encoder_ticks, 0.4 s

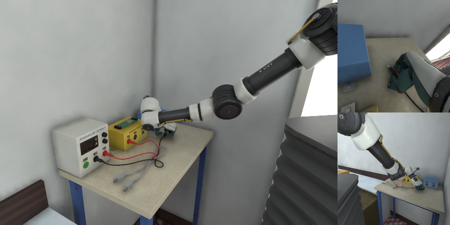R joints 29 32 41 -6 -98 156, 325 -639 4, 5 -35 -93, -99 -15 0, 12, tips 17 28 107, 18 66 108, 6 43 74, -10 40 66, -22 39 60. Torso joints 378. Camera 545 250 442, -24 -91 -33, -97 24 4
2377,2410,2513,1976,934,3828,12,17,28,107,18,66,108,6,43,74,-10,40,66,-22,39,60,378

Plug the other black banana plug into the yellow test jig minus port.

2385,2404,2489,1968,953,3833,12,17,27,106,18,66,108,6,43,75,-10,40,65,-21,39,60,378
